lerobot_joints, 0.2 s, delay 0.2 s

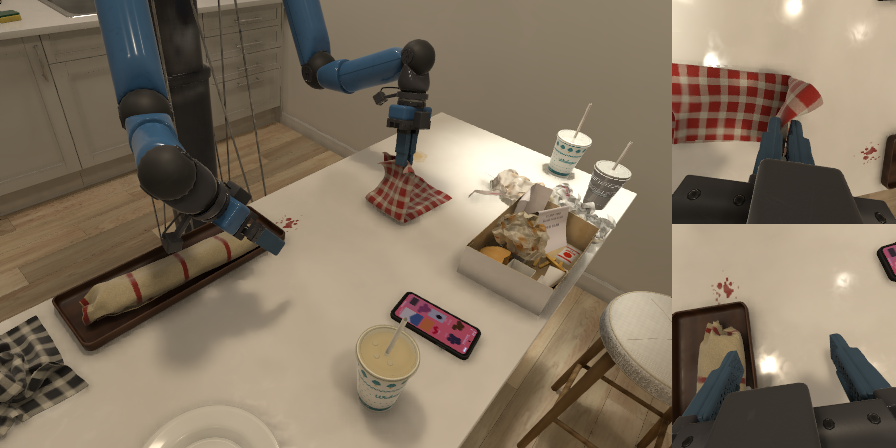R joints 22 26 82 41 -113 -98, 566 -266 1046, 7 62 -78, 100 -1 8, 94. L joints -2 21 98 14 -104 -3, 592 146 1056, 24 -25 -94, -20 -96 20, 10. Torso joints 808. Base. Camera 1044 -637 1560, -49 61 -63, 73 68 9
{"right_j1.pos": 21.8, "right_j2.pos": 25.8, "right_j3.pos": 81.5, "right_j4.pos": 40.6, "right_j5.pos": -112.7, "right_j6.pos": -98.3, "right_grip.pos": 100, "left_j1.pos": -1.7, "left_j2.pos": 20.7, "left_j3.pos": 98.1, "left_j4.pos": 14.3, "left_j5.pos": -103.7, "left_j6.pos": -2.8, "left_grip.pos": 10, "t1.pos": 808.3, "forward.pos": 0.0, "left.pos": 0.0, "turn_left.pos": 0.0}

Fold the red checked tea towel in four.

{"right_j1.pos": 21.8, "right_j2.pos": 25.8, "right_j3.pos": 81.5, "right_j4.pos": 40.6, "right_j5.pos": -112.7, "right_j6.pos": -98.3, "right_grip.pos": 100, "left_j1.pos": 7.1, "left_j2.pos": 22.6, "left_j3.pos": 91.3, "left_j4.pos": 23.6, "left_j5.pos": -103.8, "left_j6.pos": -8.9, "left_grip.pos": 6, "t1.pos": 808.3, "forward.pos": 0.0, "left.pos": -0.1, "turn_left.pos": 0.0}
